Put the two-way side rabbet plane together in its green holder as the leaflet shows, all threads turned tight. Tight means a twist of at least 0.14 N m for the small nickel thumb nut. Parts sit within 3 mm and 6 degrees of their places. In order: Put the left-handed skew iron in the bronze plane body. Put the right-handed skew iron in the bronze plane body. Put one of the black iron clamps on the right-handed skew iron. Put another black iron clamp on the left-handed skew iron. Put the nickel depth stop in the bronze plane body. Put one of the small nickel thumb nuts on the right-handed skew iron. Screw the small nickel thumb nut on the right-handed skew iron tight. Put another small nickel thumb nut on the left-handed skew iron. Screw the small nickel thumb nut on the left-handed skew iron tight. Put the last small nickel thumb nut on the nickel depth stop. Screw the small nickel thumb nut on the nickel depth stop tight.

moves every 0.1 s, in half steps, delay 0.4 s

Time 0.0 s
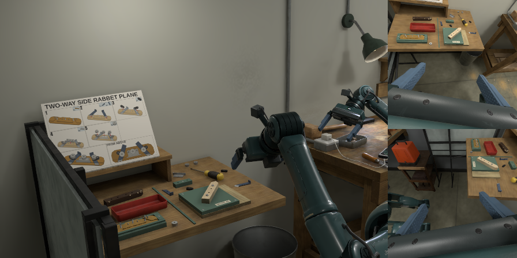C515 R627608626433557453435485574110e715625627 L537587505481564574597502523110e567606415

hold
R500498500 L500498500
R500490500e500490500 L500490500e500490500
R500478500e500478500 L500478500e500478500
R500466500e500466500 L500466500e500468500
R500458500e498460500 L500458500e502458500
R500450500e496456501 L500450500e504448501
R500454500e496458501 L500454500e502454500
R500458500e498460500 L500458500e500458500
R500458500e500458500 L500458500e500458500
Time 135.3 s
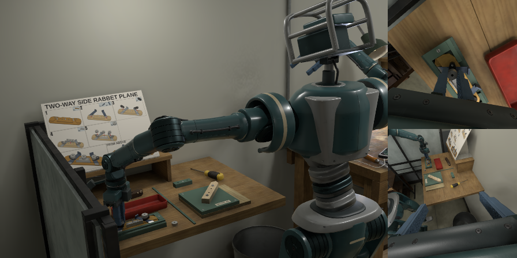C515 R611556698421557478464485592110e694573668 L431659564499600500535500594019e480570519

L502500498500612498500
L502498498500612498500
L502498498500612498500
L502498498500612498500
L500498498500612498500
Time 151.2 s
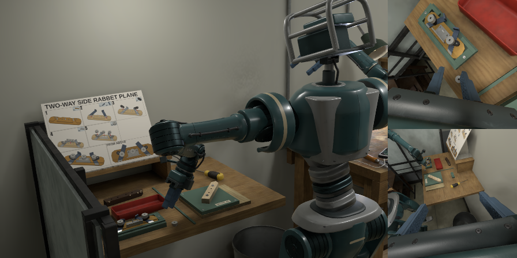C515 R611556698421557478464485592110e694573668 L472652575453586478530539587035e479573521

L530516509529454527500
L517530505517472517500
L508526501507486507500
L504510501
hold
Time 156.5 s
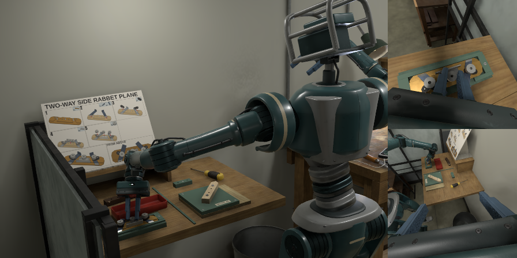C515 R611556698421557478464485592110e694573668 L440659568499576435400500501020e475593542

hold
hold
hold
L500486500509496502500
L500474500519492505500
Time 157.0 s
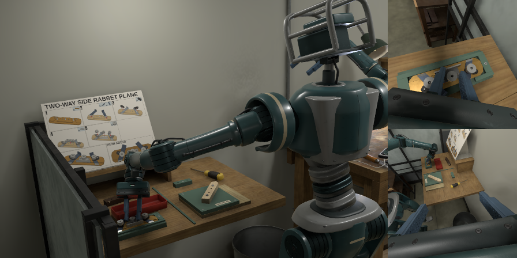C515 R611556698421557478464485592110e694573668 L440659568499576434400500501030e475593542

L500474500540484509500
L501482504559474513500
L501480506571468511500
L502482510572466507500
L502500510556472504500e526430444
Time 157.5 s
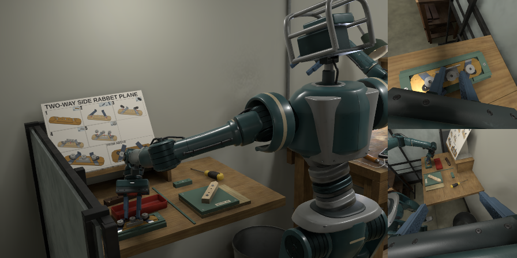C515 R611556698421557478464485592110e694573668 L440657568500580440400499498030e475590539

L501520506537482501500e517472468
L500520502518492501500e508492486
L498508498
L500502498
hold
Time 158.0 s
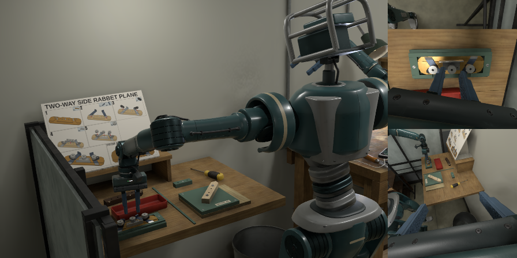C515 R611556698421557478464485592110e694573668 L441653570500600492404498471030e481569519

L500502500
L500508500
L500514498
L500516498
L500516498
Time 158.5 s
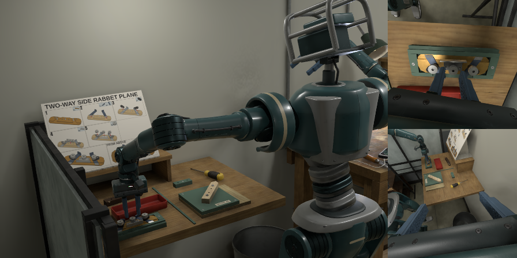C515 R611556698421557478464485592110e694573668 L441656570500600500405500467030e482568517

L500510500
hold
hold
L500500500500500500470
hold
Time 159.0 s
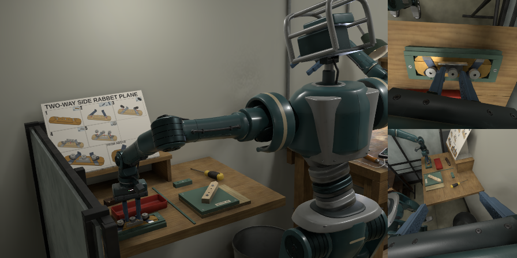C515 R611556698421557478464485592110e694573668 L441659570500600500405500467030e481569518

hold
hold
hold
hold
L502500502500526500500
L502500502500570498500
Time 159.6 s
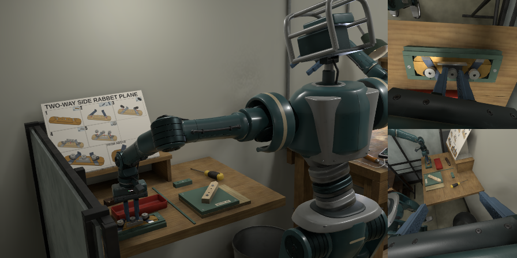C515 R611556698421557478464485592110e694573668 L440659570500600500405500467020e481569518

L502500502502602498500
L502500502502614500500
L502500502502612498500
L502500502500614498500
L502500502500612500500
L502500502502612498500
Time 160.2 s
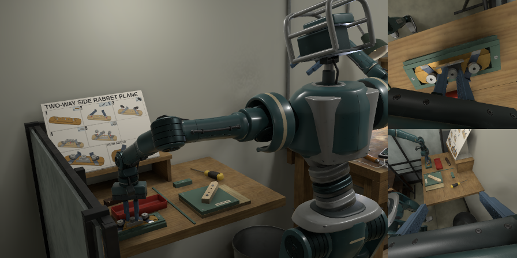C515 R611556698421557478464485592110e694573668 L440659570500600500401500510019e481569518

L502500502500614498500
L502500502500616500500
L502500502502614500500
L502500500502614498500
L502500500500612498500
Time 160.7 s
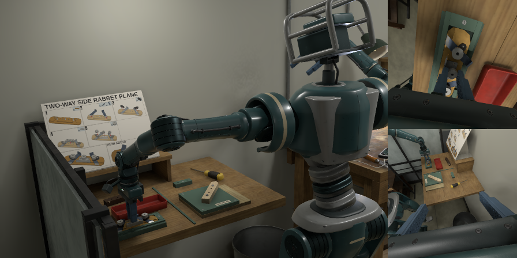C515 R611556698421557478464485592110e694573668 L440659570500600500457500590019e481569518

L502500500500612500500
L502500500502612498500
L502500500502614498500
L502500500502612500500
L502500500500614498500e501506496
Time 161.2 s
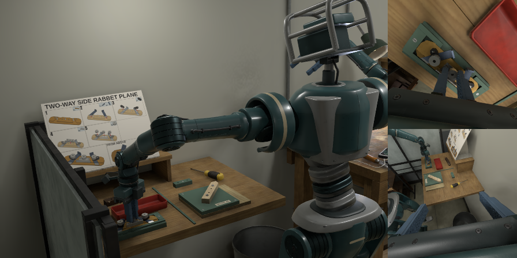C515 R611556698421557478464485592110e694573668 L440659570500600500558501582019e481569518

L502500500500612498500
L502500500500612498500
L502500500502614498500
L502500500502612498500
L500500500500612498500
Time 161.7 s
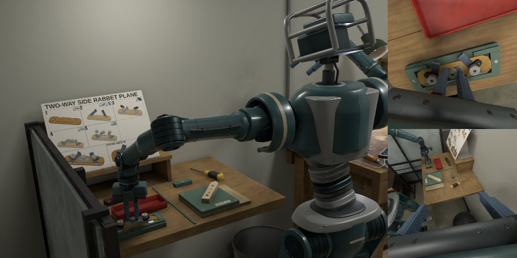C515 R611556698421557478464485592110e694573668 L440659570500600500600500491019e481569518

L500500500500614500500
L500500500500614500500
L500500500500612498500
L500500500500614498500
L500500500500614500500
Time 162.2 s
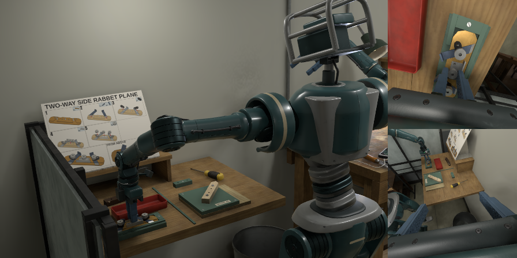C515 R611556698421557478464485592110e694573668 L440659570500600500544500410019e481569518

L500500502502588500500
L500500502500542500500
L500500502500512500500
hold
hold
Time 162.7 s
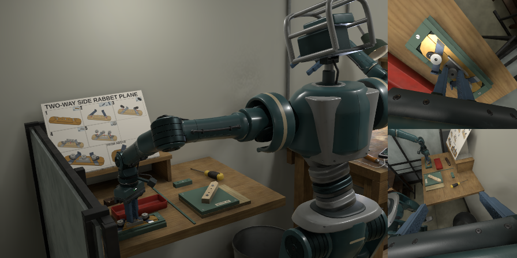C515 R611556698421557478464485592110e694573668 L440659570500600500444500417019e481569518

L500500502500456500510
L500500502500414500508
L500500498500396500500
L500500498500394500500
L500500498500392500500e501504496
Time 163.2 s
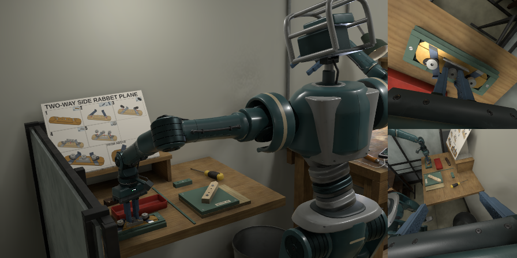C515 R611556698421557478464485592110e694573668 L440659570500600500429500429019e481569518

L500500500500392500500
L500498502500396500500
L500500500498394500500
L500500500498394500500
L500500500500394500500
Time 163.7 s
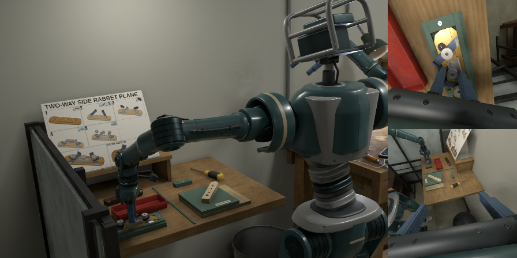C515 R611556698421557478464485592110e694573668 L440659570500600500511500401027e481569518

L500500500500396500500
L500500500498394500500
L500500500498392500500
L500500500500392502500
L500500500500396502500
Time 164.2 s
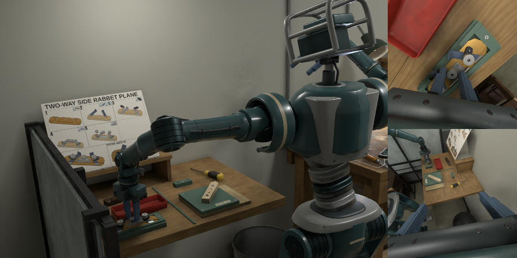C515 R611556698421557478464485592110e694573668 L440659570500600500589500454027e481569518

L500500500500396500500
L500500500500394500500
L500500500498392500500
L500500500498396500500
L500500500500396500500e501504496
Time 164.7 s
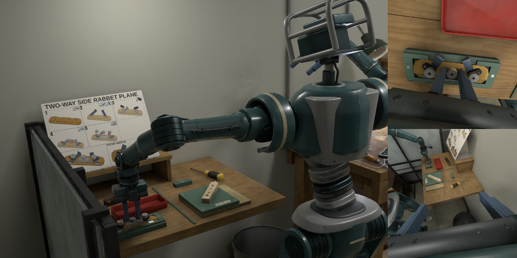C515 R611556698421557478464485592110e694573668 L440659570500600500588500548027e481569518

L500500500500392500500
L500500500500392500500
L502502498498396500500
L500500500498396500500
L500500500500394500500
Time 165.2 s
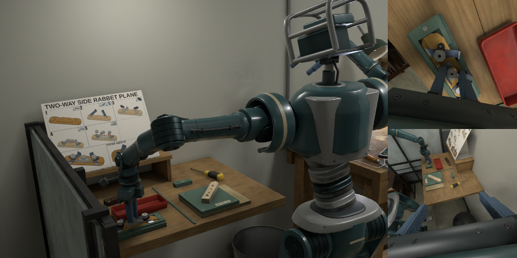C515 R611556698421557478464485592110e694573668 L440659570500600500510500599027e481569518

L500500500500394500500
L500500500500392500500
L500500500500394500500
L500500500498394500500
L500498500498402500473
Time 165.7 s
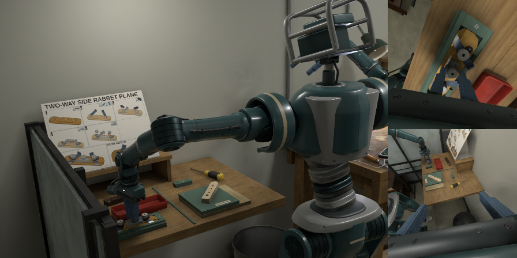C515 R611556698421557478464485592110e694573668 L440659570500600500423500564027e481569518

hold
L500500500500502500500
L502500502502556500500
L502500500502594500500
L502500500500608500500
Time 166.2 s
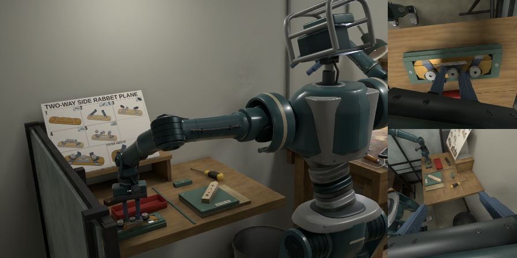C515 R611556698421557478464485592110e694573668 L440659570500600500404500473026e481568518

L502500500500612498500e500508498
L502500502500612498500
L502500502500612500500
L502500500502614498500
L502500500500612498500
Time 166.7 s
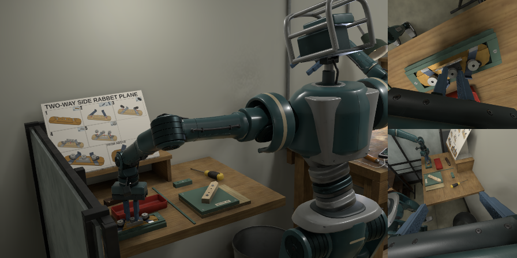C515 R611556698421557478464485592110e694573668 L440659570499600500403499524019e481568518

L502500500500612500500
L502500502500612500500
L502500502500612498500
L502500502502614498500
L502500500502612500500
